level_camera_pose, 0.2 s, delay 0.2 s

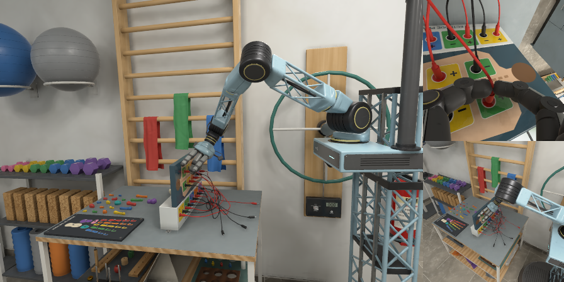R -112 350 1286, -52 79 -32, -7 -41 -91, 0, tips 0 -14 157, 30 122 159, 0 9 160, -30 122 159. Camera 1394, -1 15 99, 100 4 0
R472588571448579468493459409000t500500500i500500500m500500500r500500500

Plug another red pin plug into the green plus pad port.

R470587572t500519488i500488510m500471478r500488510
